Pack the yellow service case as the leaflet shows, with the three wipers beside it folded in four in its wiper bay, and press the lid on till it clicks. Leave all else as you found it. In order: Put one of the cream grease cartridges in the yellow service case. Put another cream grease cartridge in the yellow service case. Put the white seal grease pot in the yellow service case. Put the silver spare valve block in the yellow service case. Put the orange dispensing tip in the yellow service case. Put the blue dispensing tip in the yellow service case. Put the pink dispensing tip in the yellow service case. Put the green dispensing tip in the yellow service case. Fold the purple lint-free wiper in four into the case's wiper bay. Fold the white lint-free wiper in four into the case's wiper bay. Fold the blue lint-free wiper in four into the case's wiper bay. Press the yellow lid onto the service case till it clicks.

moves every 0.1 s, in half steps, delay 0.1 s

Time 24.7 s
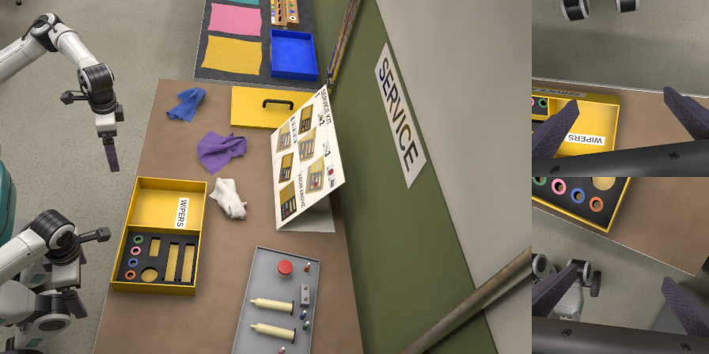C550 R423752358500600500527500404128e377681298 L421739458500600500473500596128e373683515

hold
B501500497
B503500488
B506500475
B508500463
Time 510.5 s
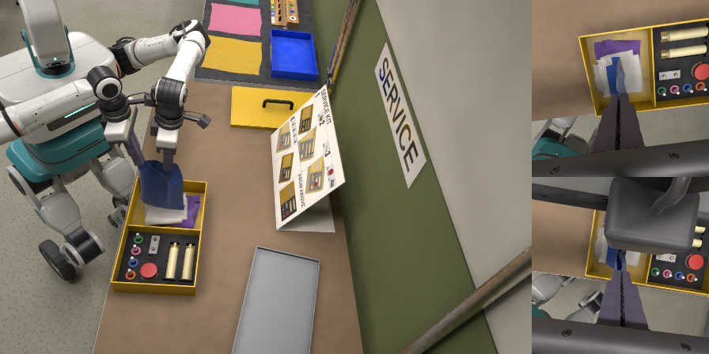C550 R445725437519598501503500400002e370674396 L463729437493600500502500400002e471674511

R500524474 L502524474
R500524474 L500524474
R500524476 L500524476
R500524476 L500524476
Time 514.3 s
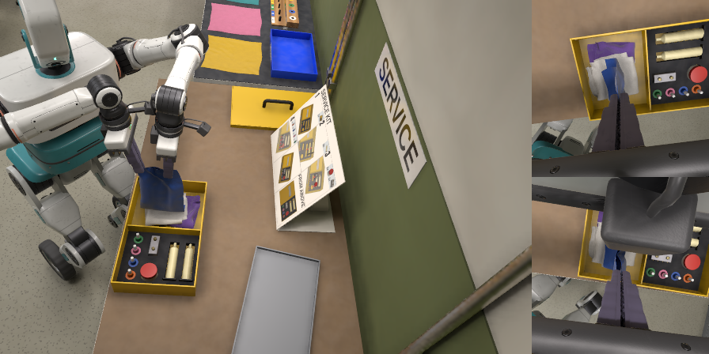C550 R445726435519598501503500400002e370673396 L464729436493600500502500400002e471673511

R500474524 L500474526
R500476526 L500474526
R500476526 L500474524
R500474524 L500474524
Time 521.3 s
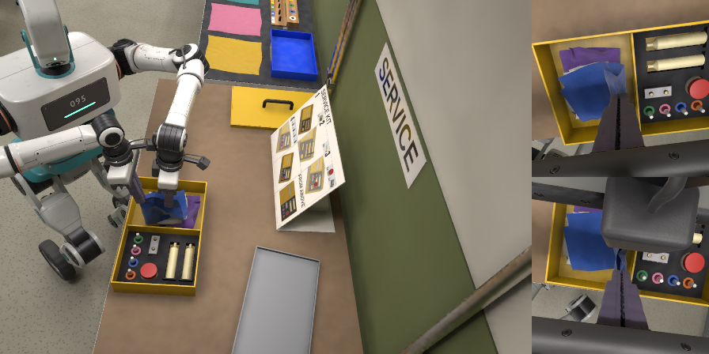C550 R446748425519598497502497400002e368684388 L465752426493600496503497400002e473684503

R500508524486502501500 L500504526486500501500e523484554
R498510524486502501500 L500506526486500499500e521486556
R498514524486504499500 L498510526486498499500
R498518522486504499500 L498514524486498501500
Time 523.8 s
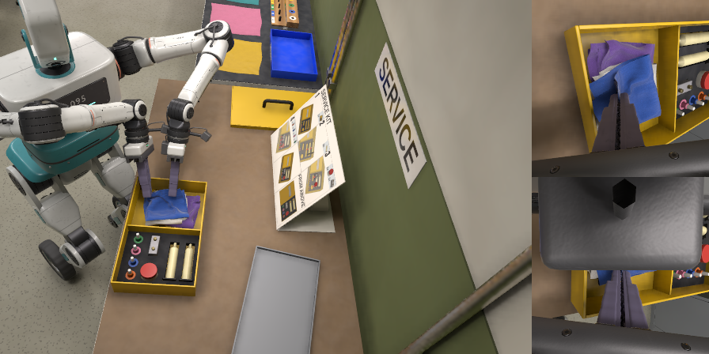C550 R445772445518584449492449414002e398679423 L463771447495586448506449414002e489694551

R497510514490502501500 L499506508490500499500
R499508510492502499500 L499504508492498499500
R500502502498500500512 L500502502496498500512
R498500498500500500500
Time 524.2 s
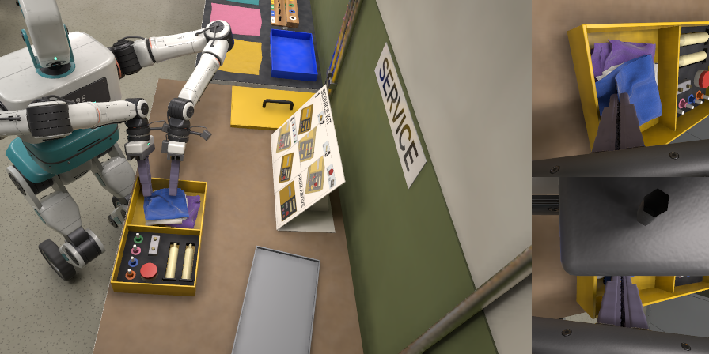C550 R445773447517581445491445417002e401680427 L463772448496583444506444417002e489696554

hold
hold
hold
hold
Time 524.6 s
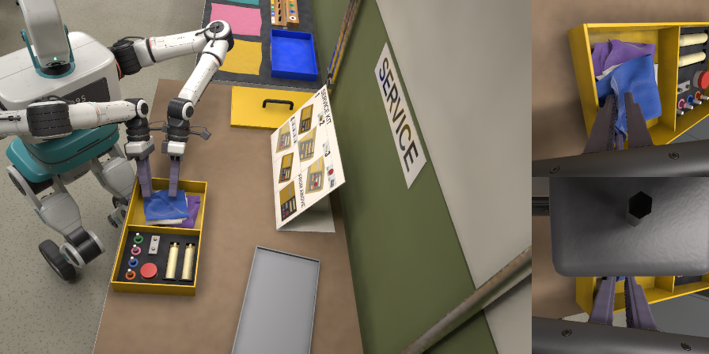C550 R444773446517581445491445417014e401680427 L463772448496583444506444417014e489696555

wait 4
R502496504504498500500 L499496506504502500500
R501490508508498501500 L499492510508502501500
R499482514512498501500 L501482514512500501500
R498474518518498500500 L502476520518500500500
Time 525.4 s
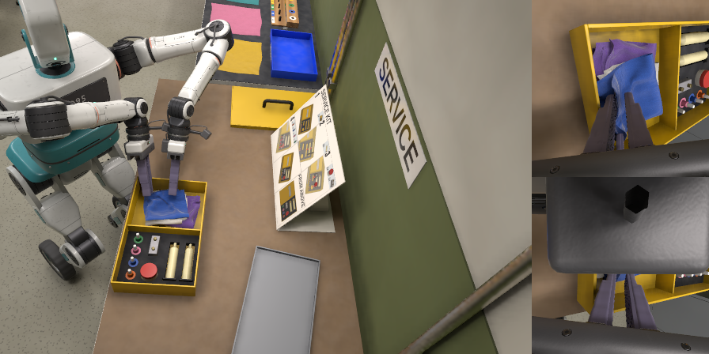C550 R445771447517584448492448415014e399679425 L463771449495585447506447415014e488694555

R501468516520496500500 L502470520522502500500
R501464512522496500500 L503468514524502502500e492466477
R501464510522496502500 L505466510524502502500e491464469
R501464506524496502500 L507464509524502500500
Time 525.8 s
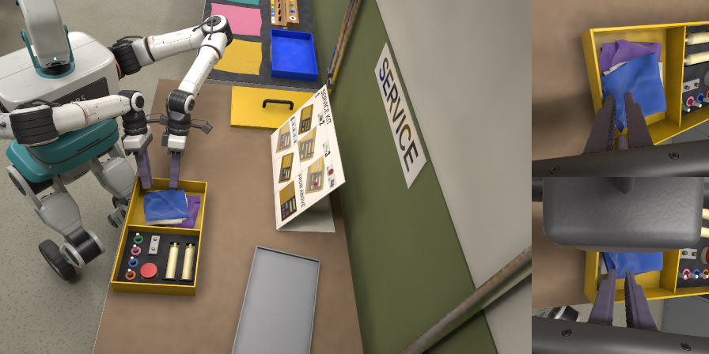C550 R445764451519591462495462408014e393677416 L464764453494592461505462408014e486687550

R504464504524496500500 L509464507524502500500
R504464502524496500500 L510464503524502500500
R504464500522496502500 L512466503522502500500
R504464496518496502500 L514466503520500502500
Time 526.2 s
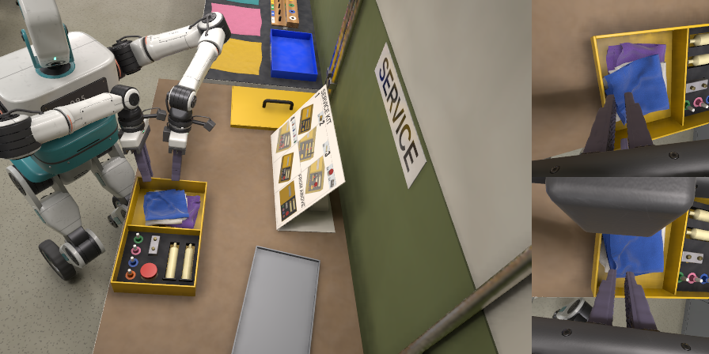C550 R445756452519596479498479402014e387678406 L466756454494597479504479402014e484682541

R505464494516496501500 L516464503518500502500
R505466494516496499500 L516464503516502499500
R506466495516496499500e476502478 L514466501516502499500
R504468496516498501500 L514468501516500499500
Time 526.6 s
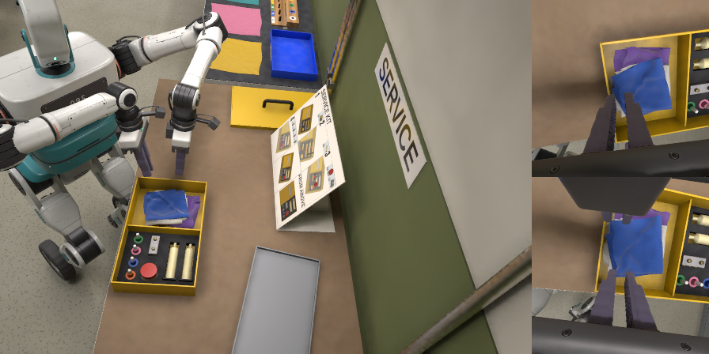C550 R446749451519598491501491400014e383679401 L469749455493599490503490401014e483679536

R504476496512498501500 L510476503512500501500
R502486498508498501500 L508486503508502501500
L504494500
R500498500
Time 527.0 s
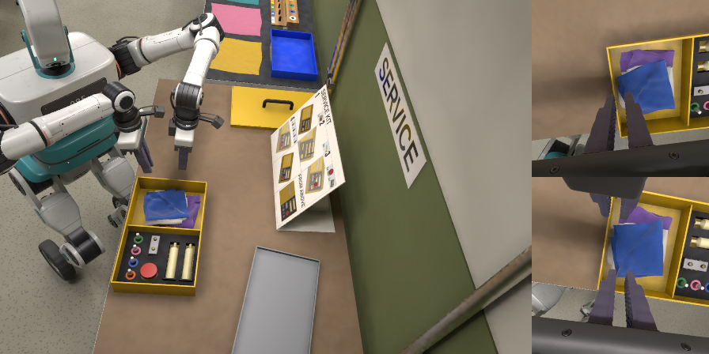C550 R447744450519598501503500400014e379680398 L471744455493600500502500400014e480677530

hold
hold
R498500496500502498500 L507502511
R495500490500504498500 L514502521500500498505
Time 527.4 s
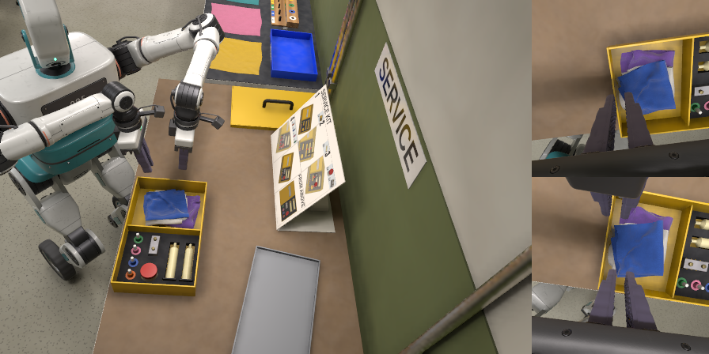C550 R447744450519598501503500400014e379680398 L471744456493600500502500400014e480677530

R490500481498506498500 L525502538
R484498475498508496500 L534504553500500498509e507504555
R482498472501508494500 L539504564e506506565
R480498472501510494500 L540504566500500498511
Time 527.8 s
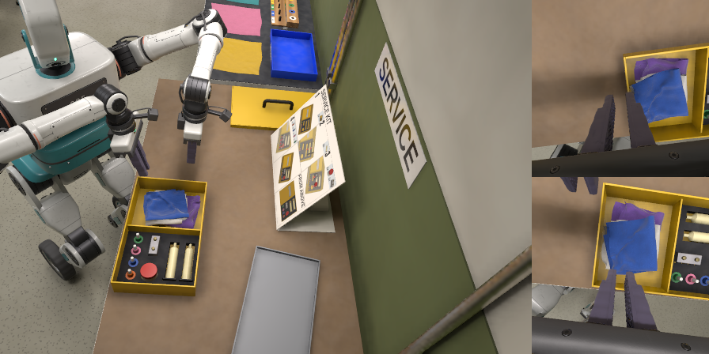C550 R444743445522598499498500400014e376680395 L477744465494600500502500400023e482678538

R481500470498510496500 L540504566
R481498468498510496500 L540504566500500498504
R481498468499508494500 L540504566
R481498470499508494500 L540504566502500498504
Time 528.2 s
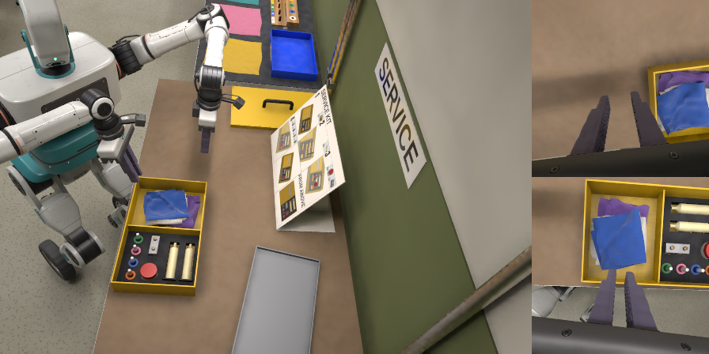C550 R440743439526597497491500400014e368680390 L486745479495600499502499400032e483682553

R481500470500510496500 L542504566
R481500470500510496500 L542504566500500498505
R481498470498510496500e463498487 L540504566e491520553
R481498470498510496500e463496489 L540504566502498498504
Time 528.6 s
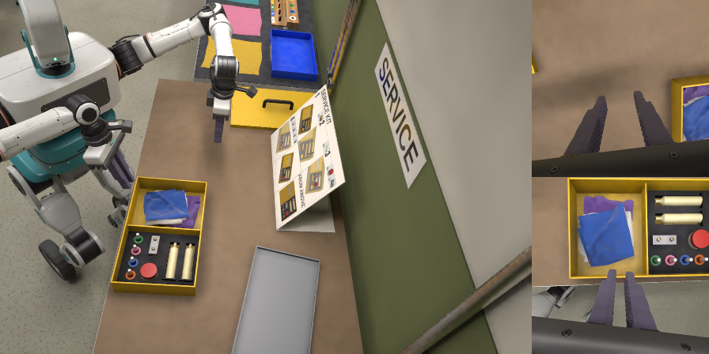C550 R436743432530595495484500401014e360681386 L495746494496600499502499400041e483688566

R481498470499508494500 L540504566
R481500468499508494500 L542504566500500498504
R481502470500508496500 L540504566
R483504470498508496500 L540504566502500498500
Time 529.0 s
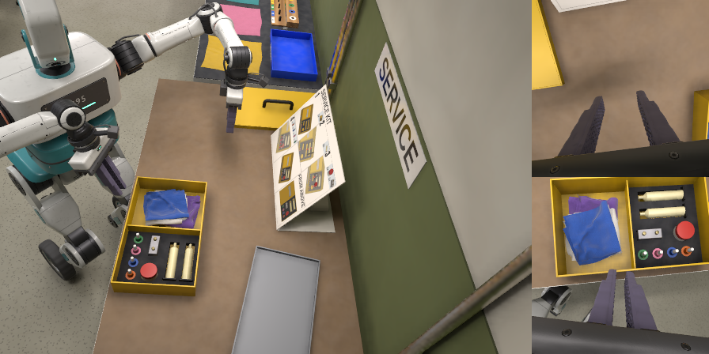C550 R431743425534594492477500403014e350682383 L505747510497600499503499400049e480695579

R483508468498506496500 L541504564502500496500
R483508468498504496500 L540504566
R483508470498504496500 L540506566
R483508470498506496500 L542506566
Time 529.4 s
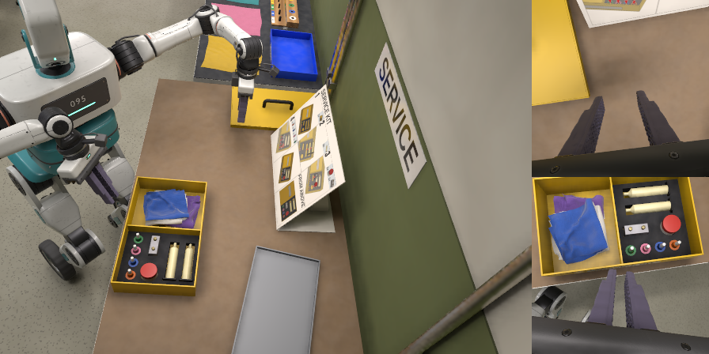C550 R427744418537592490473500404014e342686380 L514748524498600499503499400049e477701586

R483508468498506496500 L540506566
R481506470498504496500 L540506566
R483506470498504496500 L540506566e488510517
R483508470498506496500 L540506566502500498500
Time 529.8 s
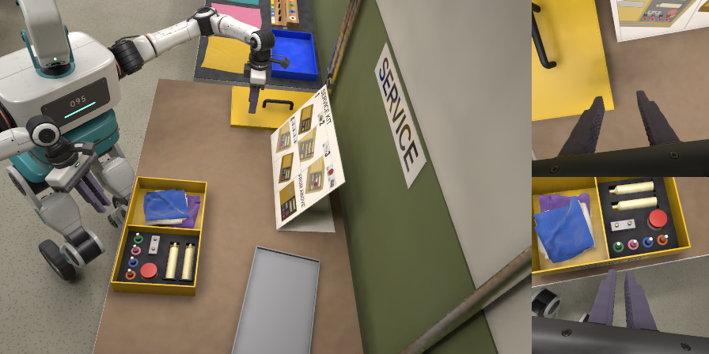C550 R424746413539591488470500405014e336689378 L522749536498600499503499400049e475705589

R483508468498506496500e464510499 L541504564
R483508468498506496500 L540506566
R483506470498506496500 L540506566500500498500
R481508470496504496500 L543506564
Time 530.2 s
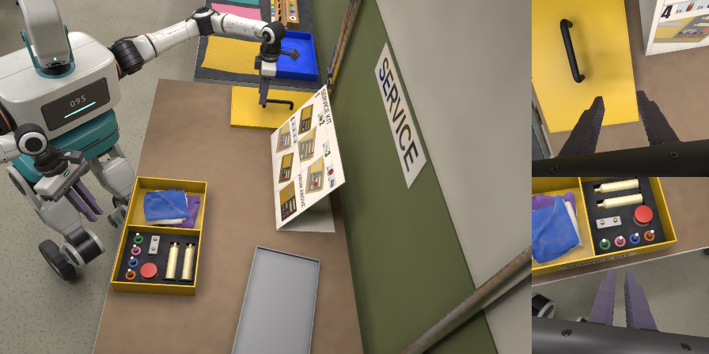C550 R419748405542589485465500406014e326693378 L532751553499600499502499400049e474707592

R481508468496504496500 L543508562
R483508468498506496500 L545514560
R484508471498506496500 L547520554
R484506473498504496500 L546522548
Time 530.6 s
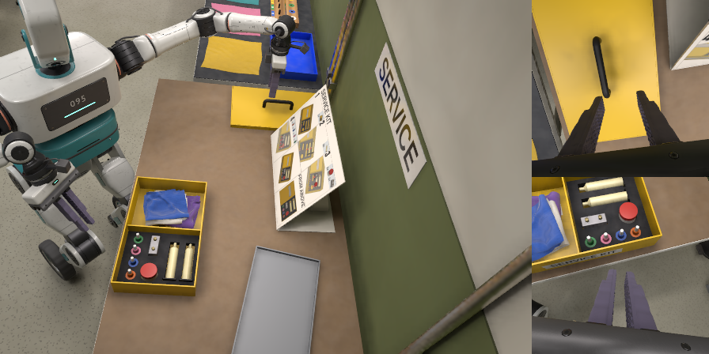C550 R416749399544588482462500407014e320697378 L541753564499600499502499400049e474707591

R488504481 L535516535
R493504487500502498500 L522510520
R497502494 L511506509
hold
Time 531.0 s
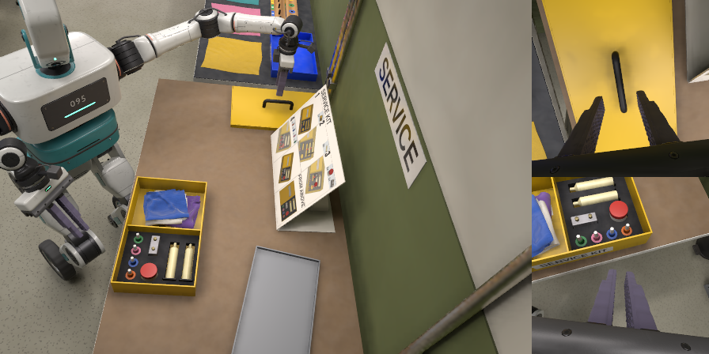C550 R413750395546587481460500408014e314700378 L548756571499600500503500400049e477705588

hold
L500500500500500498500
hold
hold
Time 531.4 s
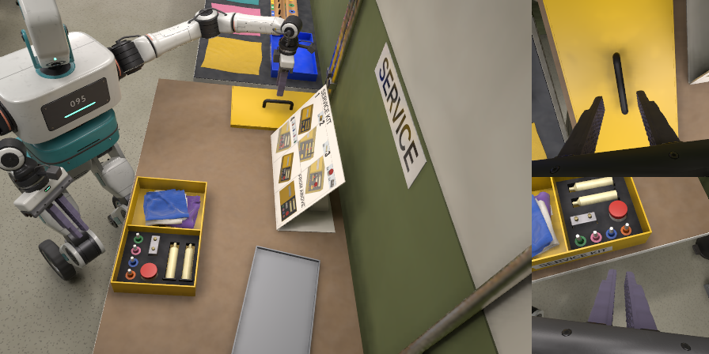C550 R413750395546587481460500408014e314700378 L548756571500600500502500400049e476706588

L500506500500500500497
L500512498500500500489
L502524498
L504532496500498500485
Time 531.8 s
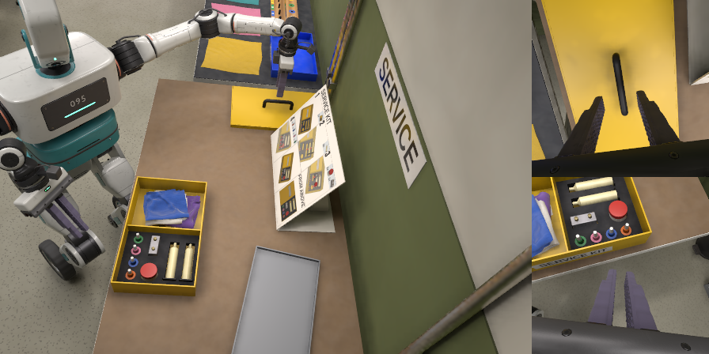C550 R413750395546587481460500408014e314700378 L548759571500600500502500400048e476706589

L504538496
L504540496
L502540498
L502540498
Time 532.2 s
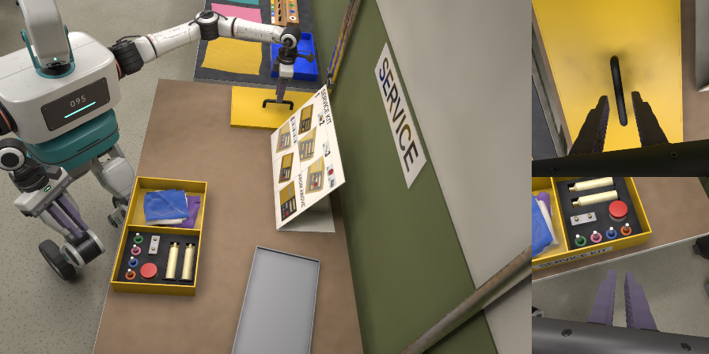C550 R413750395546587481460500408014e314700378 L549768570500600500503500400034e476708589

L502538500
L500536500
L500526500
L500516500
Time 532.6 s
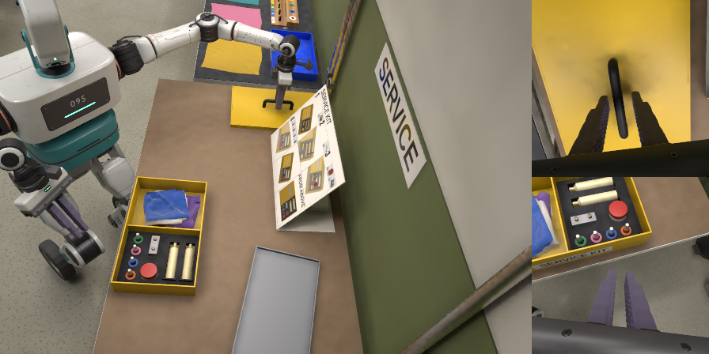C550 R413750395546587481460500408014e314700378 L549775570500600500503500400034e476710589

L500508500
hold
hold
hold
L500504500500500500494
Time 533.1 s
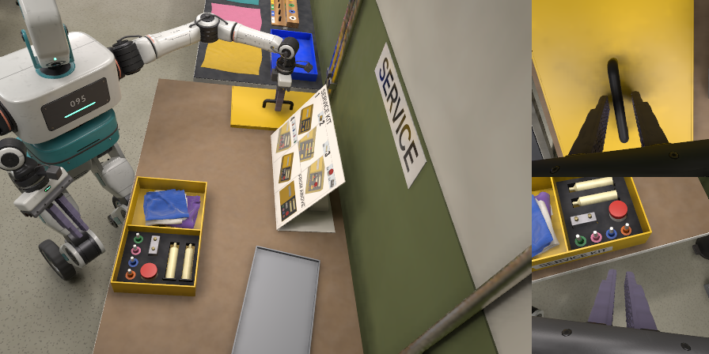C550 R413750395546587481460500408014e314700378 L549776570500600500503500400034e476711589

L498510500500500500488
L498512500
L498510500
L500506500
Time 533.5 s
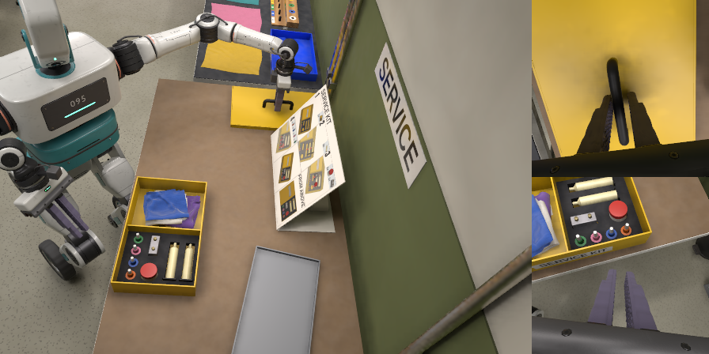C550 R413750395546587481460500408014e314700378 L549778570500600500503500400022e476711590

L500502500
hold
hold
hold
hold
L500502500500500500478
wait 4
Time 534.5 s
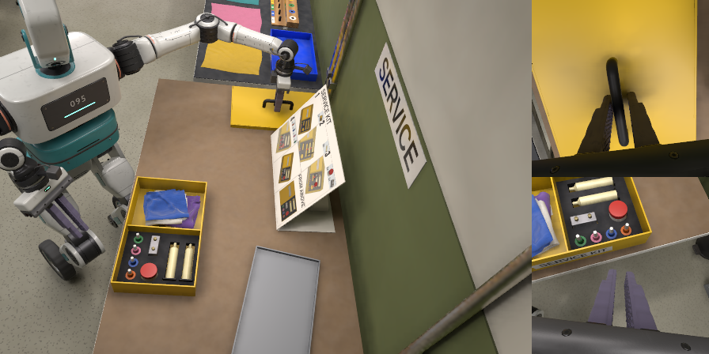C550 R413750395546587481460500408014e314700378 L548778570500600500503500400017e476711590

hold
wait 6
L500492500
L500480500
L500458504
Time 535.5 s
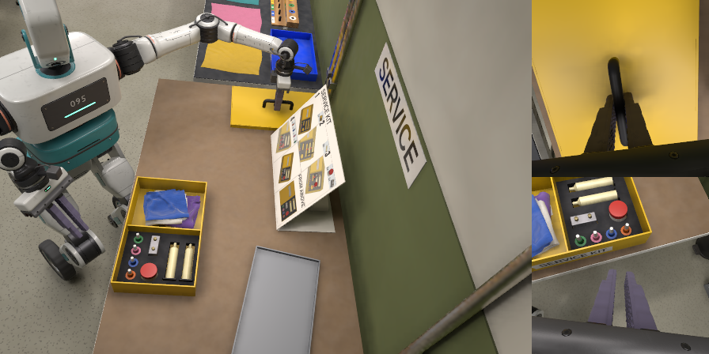C550 R413750395546587480460500408014e314700378 L548777570500600500503500400013e476711590

L497444506
L484448505
L467462505
L451476506
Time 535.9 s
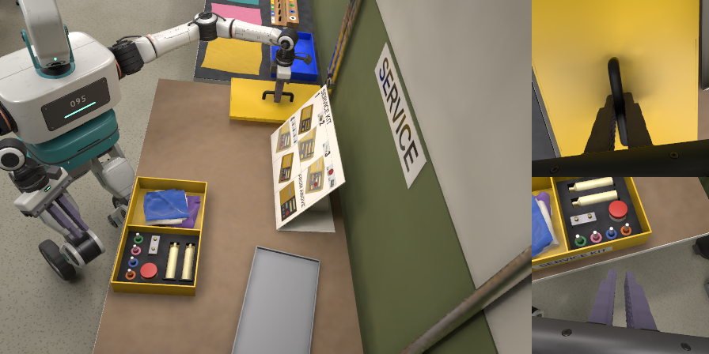C550 R413750395546587481460500408014e314700378 L546768571500600500503500400013e475710591

L439488505
L432494502
L432494502
L431494504
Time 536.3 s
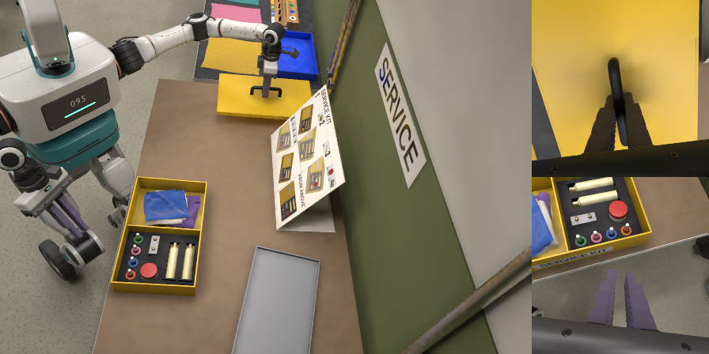C550 R413750395546587481460500408014e314700378 L533765572501600500503500400013e467718600

L433494504
L432494502
L432494498
L432494492e462508523
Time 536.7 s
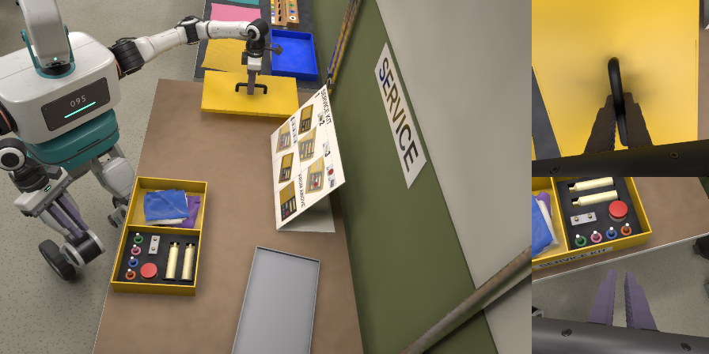C550 R413750395546587481460500408014e314700378 L517764573501600500503500400013e457728607

L435494488e460494525
L433494484500502502500e466492519
L433492482e466496517
L435492482500502502500e466492517
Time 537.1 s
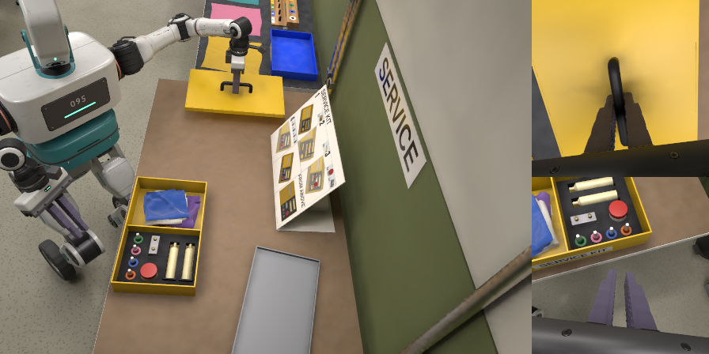C550 R413750395546587481460500408014e314700378 L502763570501600500503500400013e448728612

L435494480e464494517
L436494478500504502500e469496513
L442494475500506502500e477494510
L457494462500512502500e502494500
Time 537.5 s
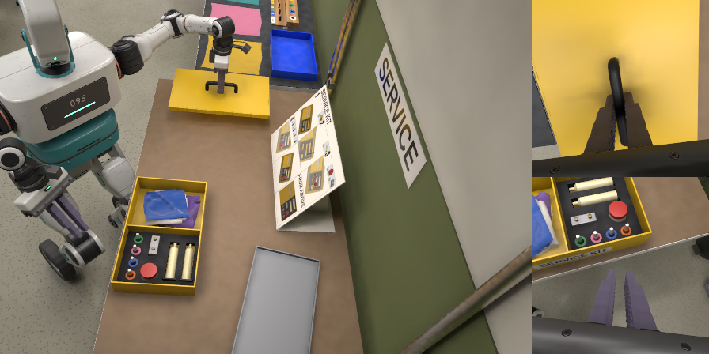C550 R413750395546587480460500408014e314700378 L489761566501600501500501400013e441726615

L473492445498518502500
L483492436498522502500
L488494435500522502500
L488494433500522500500
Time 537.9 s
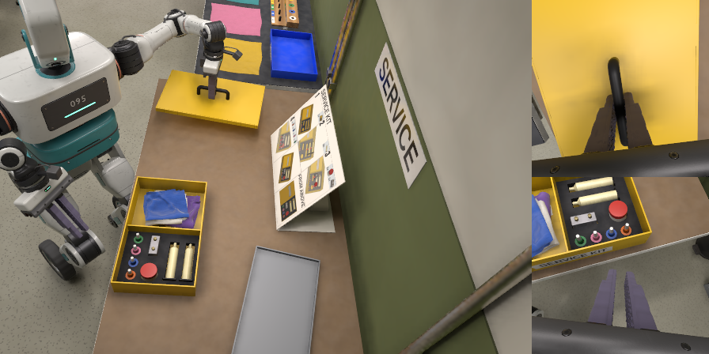C550 R413750395546587480460500408014e314700378 L484760553500600500485500401013e449723612

L488492433498524500500
L488492435498524500500
L488492435500524500500
L488492435500524500500
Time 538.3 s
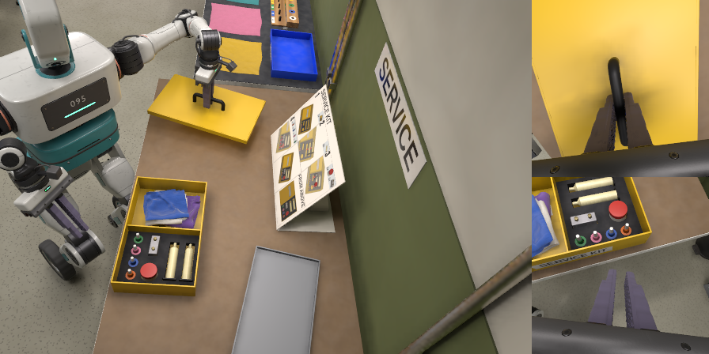C550 R413750395546587480460500408014e314700378 L482759541500600500470500405013e457720607

L489492437498524500500
L493494443498526500500
L495494447500528500500
L497492448500528502500
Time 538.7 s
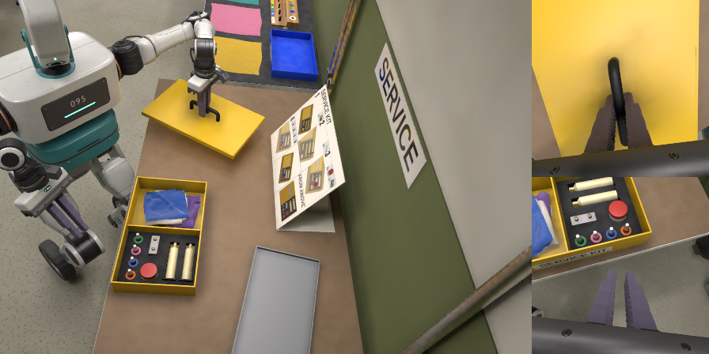C550 R413750395546587480460500408014e314700378 L479758527500600500452500412013e468715599

L497492448500528500500
L496492449498526500500
L496494449498528500500e530482458
L496494449500528500500e530480456
